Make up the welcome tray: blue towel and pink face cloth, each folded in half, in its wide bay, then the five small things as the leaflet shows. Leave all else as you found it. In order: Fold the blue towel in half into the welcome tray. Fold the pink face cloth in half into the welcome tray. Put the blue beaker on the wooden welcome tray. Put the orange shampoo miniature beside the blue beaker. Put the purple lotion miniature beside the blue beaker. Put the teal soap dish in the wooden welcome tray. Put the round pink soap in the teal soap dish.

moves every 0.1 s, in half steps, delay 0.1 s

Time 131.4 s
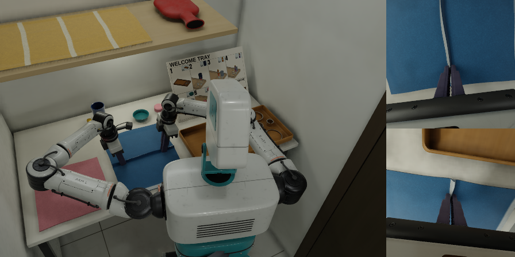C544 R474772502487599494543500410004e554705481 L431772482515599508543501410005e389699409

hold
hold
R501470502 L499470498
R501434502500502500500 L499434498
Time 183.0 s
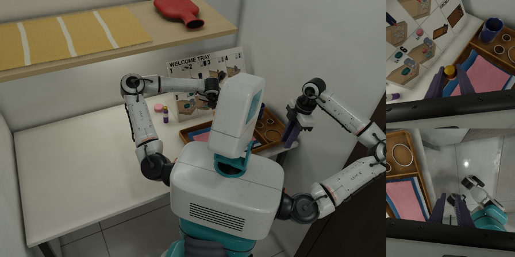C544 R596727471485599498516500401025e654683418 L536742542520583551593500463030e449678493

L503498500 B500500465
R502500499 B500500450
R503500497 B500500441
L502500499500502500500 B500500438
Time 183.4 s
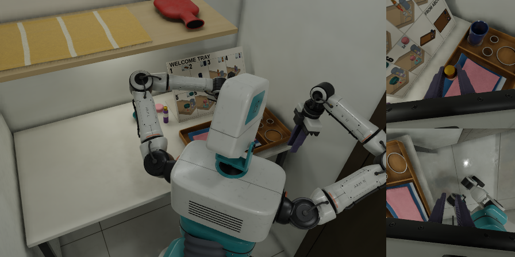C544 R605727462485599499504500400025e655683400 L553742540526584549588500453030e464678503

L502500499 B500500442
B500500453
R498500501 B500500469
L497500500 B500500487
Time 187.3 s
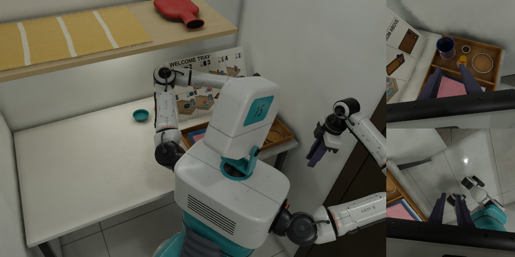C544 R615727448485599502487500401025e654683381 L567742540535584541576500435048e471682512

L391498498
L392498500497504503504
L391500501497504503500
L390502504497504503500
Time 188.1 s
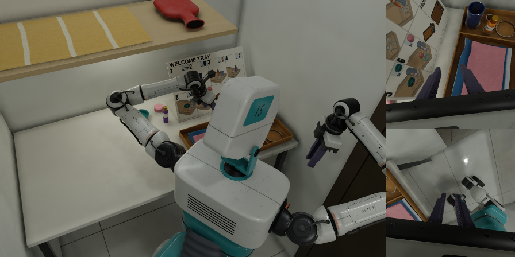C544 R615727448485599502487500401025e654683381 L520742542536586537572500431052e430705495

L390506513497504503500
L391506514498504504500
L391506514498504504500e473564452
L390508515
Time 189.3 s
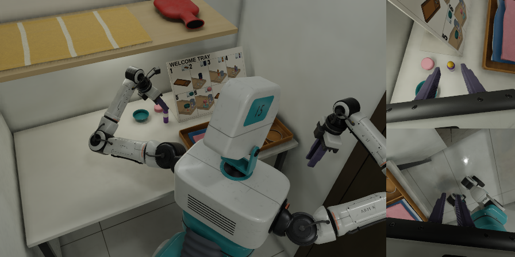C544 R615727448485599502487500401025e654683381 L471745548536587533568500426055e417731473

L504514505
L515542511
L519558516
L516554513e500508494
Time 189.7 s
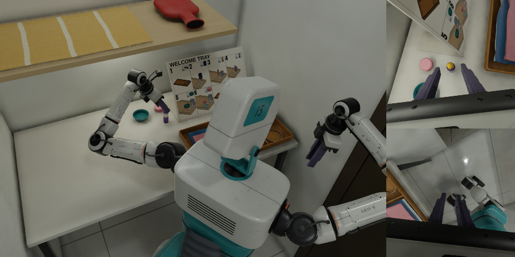C544 R615727448485599502487500401025e654683381 L473753550536588533568500426055e417731472

L513548510e500508494
L512546511e500508494
L506536508
L503516503
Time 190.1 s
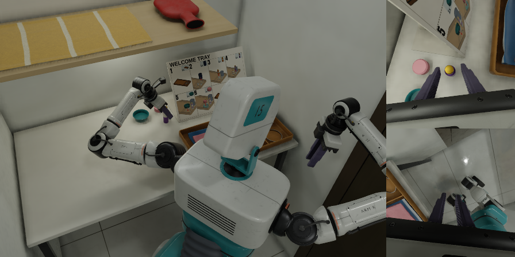C544 R615727448485599502487500401025e654683381 L476762552536588533568500426055e417733471

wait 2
L500498500500500500460
L500498500500500500460
L501500502500500500460
hold
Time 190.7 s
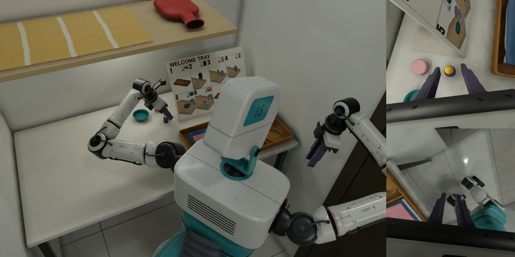C544 R615727448485599502487500401025e654683381 L476763552536587533568500426049e416733471

L500500500500500500460
L499500498500500500473
hold
hold
hold
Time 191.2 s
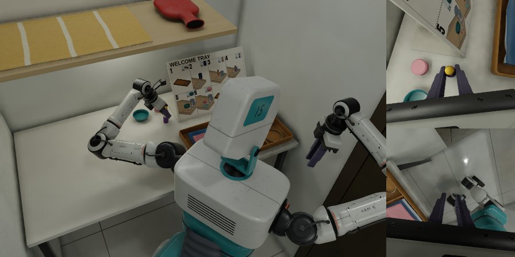C544 R615727448485599502487500401025e654683381 L476763552536587533568500426024e416733471

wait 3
L501458502
L501416502e509472535
L503400500e511466541
L507408499e511464538
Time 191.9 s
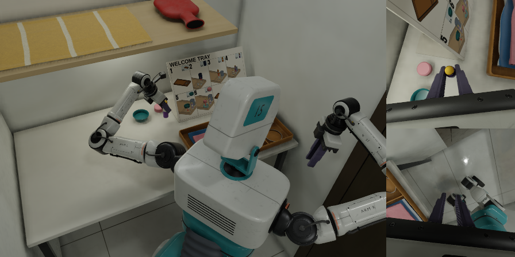C544 R615727448485599502487500401025e654682381 L476749553536587533568500426024e418729476

L527428498500504500500e512456539
L553448497500506500500e514454538
L581472496500506500500e518458537
L600488497500508500500
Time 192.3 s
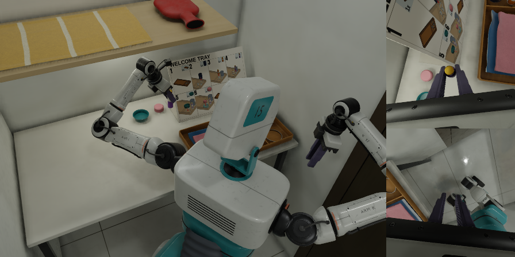C544 R615726448485599502487500401025e654682381 L487737552536588531565500424024e421719484

L608498494502510499500
L613502493502510499500
L613500493502508499500
L611500495500508497500
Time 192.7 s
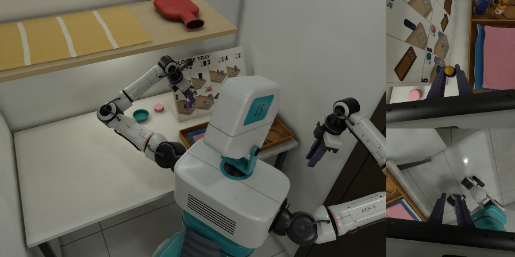C544 R615727448485599502487500401025e655682381 L511736551538588529560501420024e427706493

L613502493500510497500
L613500493500510497500
L611500492499510498500
L612500489502510499500
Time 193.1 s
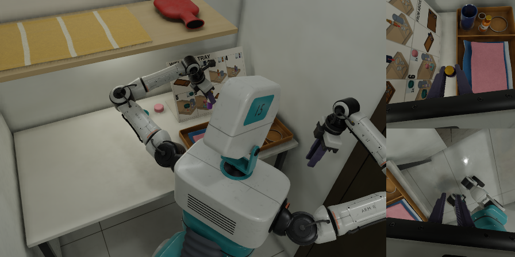C544 R615727448485599502487500401025e655682381 L535736549540588526554500416024e441694503

L613500490502508499500
L613500490500508497500e583458529
L612500489500510497500e586462524
L609498489502510499500
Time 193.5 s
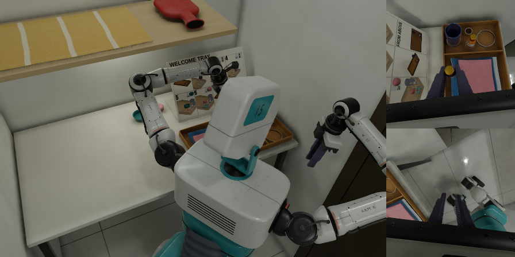C544 R615727448485599502487500401025e654683381 L562736546542588523548500412024e459685509

L610498487502510499500
L613500488502510499500
L613500488500508497500
L603500488500508497500
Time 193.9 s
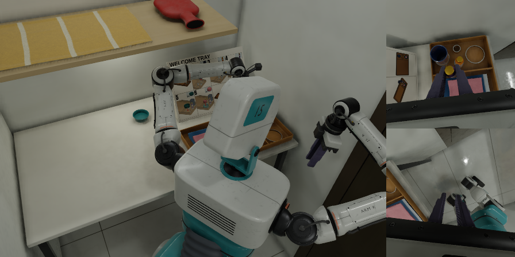C544 R615727448485599502487500401025e654682381 L584736543543588520542500409024e481682513

L563500494
hold
hold
L498500501
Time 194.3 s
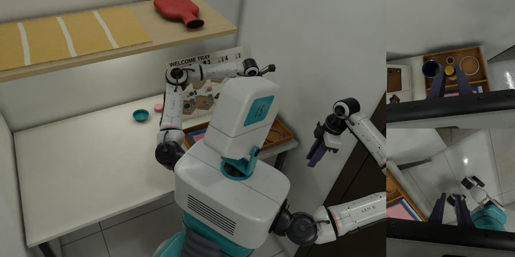C544 R615727448485599502487500401025e654683381 L592736542544587519540500409024e488682513

L505500503
L533500517
L560502530e571504494
L567516529
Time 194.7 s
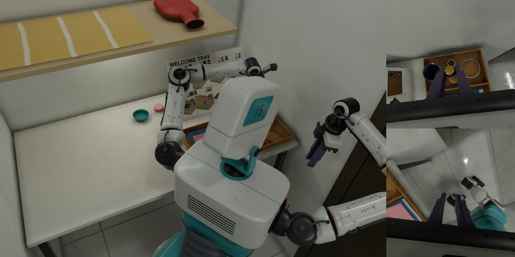C544 R615727448485599502487500401025e654683381 L598737545544588519540499408024e496682512

L553530525
L529554515
L511570507
L501564502
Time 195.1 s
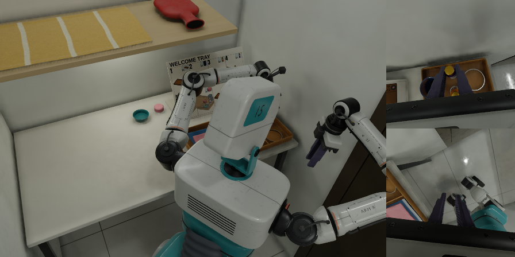C544 R615727448485599502487500401025e654683381 L606748549544588519540500409024e505688513

L500546500
L499538498
L500536500
L500536500
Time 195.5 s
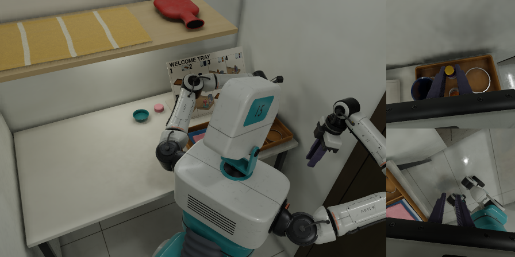C544 R615727448485599502487500401025e654683381 L606757549544587519541500409024e504692514

L500534500
L500520500
hold
hold
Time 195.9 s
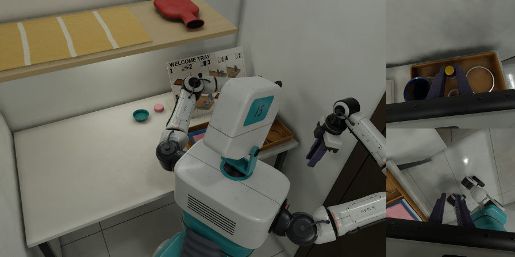C544 R615727448485599502487500401025e654683381 L606762549545587519540500409024e504694515

L500500500500500500514
hold
hold
hold
L497494500
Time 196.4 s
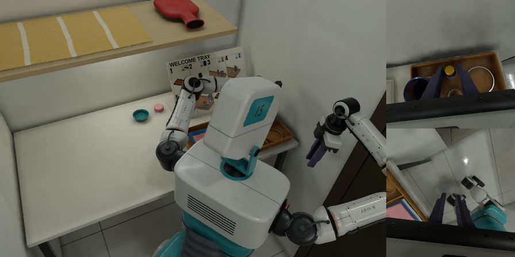C544 R615727448485599502487500401025e654683381 L606761549545587520540500409038e504694515

L493464498
L489432496
L482420494
L469430492498498501510e472460492
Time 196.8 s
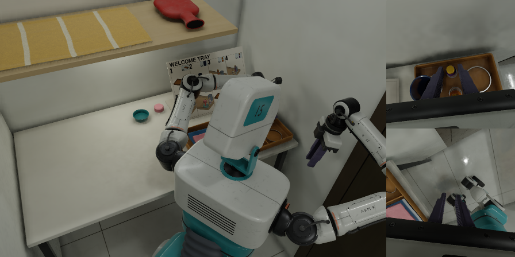C544 R615727448485599502487500401025e654683381 L604752548545587520541500409038e501689514

L445456491498494501500
L420482492500492503521
L403498491500490503500
L396504489498488501510
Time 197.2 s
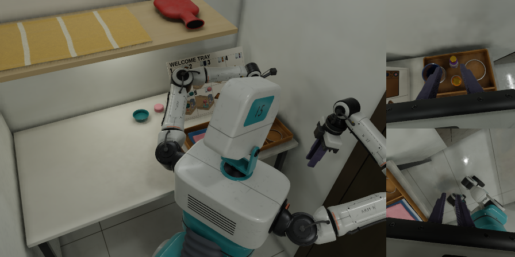C544 R615727448485599502487500401025e654683381 L590744547543588522545500411059e486683514

L392508487498488501500
L392508487497488503511
L393510489498488504500
L393510489498488504511e408514476
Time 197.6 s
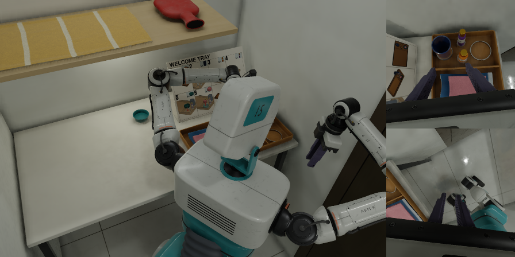C544 R615727448485599502487500401025e654683381 L567745544540588525553500415080e464685511

L392508490497488503500
L393508492497488503510
L391510493498488504500
L393508494498488504508
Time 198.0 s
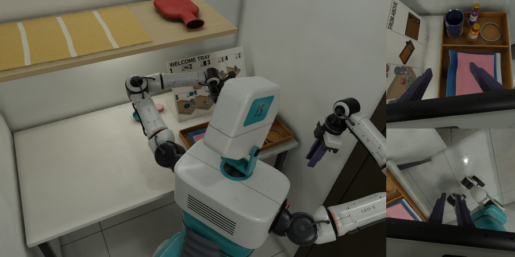C544 R615727448485599502487500401025e654683381 L544746542537589528560500420101e444693504

L391508498497488503500
L391508501497488503500
L392508506498488504500
L393508507498488504500
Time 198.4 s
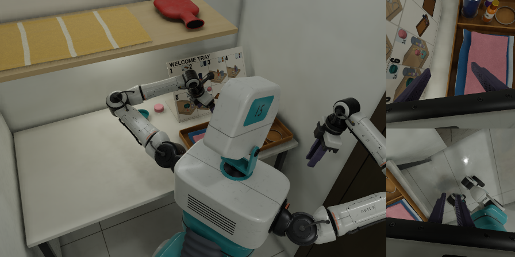C544 R615727448485599502487500401025e654683381 L520748541534589530567499426109e428707494

L392508508498488504500
L390508510500488503500
L391508514500488503500e474566451
L391508517497488503500e483562459
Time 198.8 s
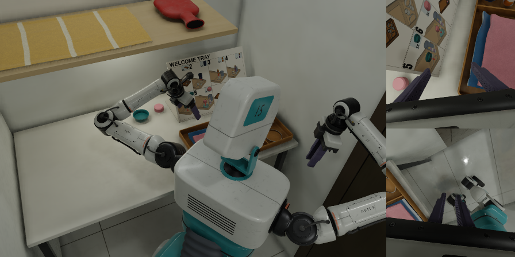C544 R615727448485599502487500401025e654683381 L494750544530590532574500433109e420722482

L391508517497488503500
L390508515498488504500
L390508515498486504500e493534467
L391508517497486503500
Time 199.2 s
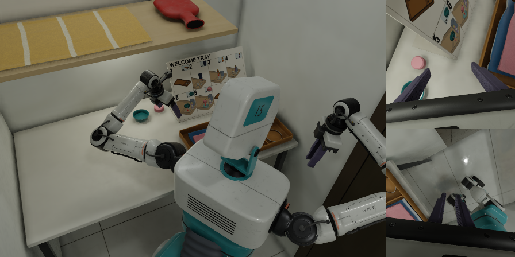C544 R615727448485599502487500401025e654683381 L471751547526590534580499439109e417732474

L389508518497488503500e490510469
L388508517498488504500e486494468
L390508515500488503500e487490472
L397506515500488503500e492494481
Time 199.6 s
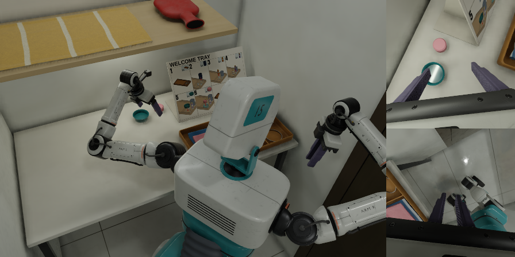C544 R615727448485599502487500401025e654683381 L451753550523591534584499446109e415733467

L437504509
L477502504
hold
hold
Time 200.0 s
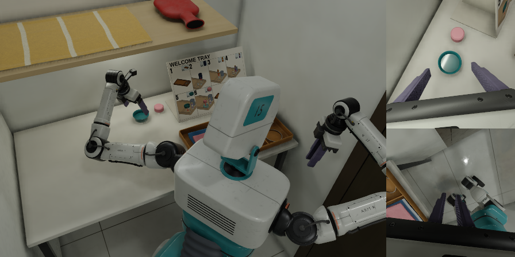C544 R615727448485599502487500401025e654682381 L440753552521591535586500449109e415733466

L506524513
L512546524
L512552526
L511544522e501504502
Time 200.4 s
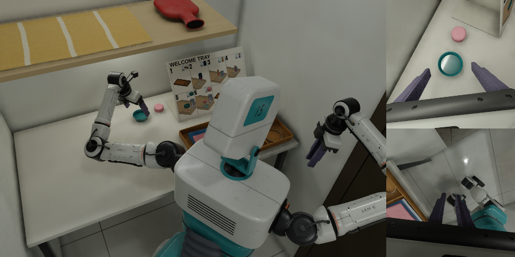C544 R615727448485599502487500401025e654682381 L441760555521592535586500449109e414732466

L510540518e503508503
L509534513
L505520509
hold
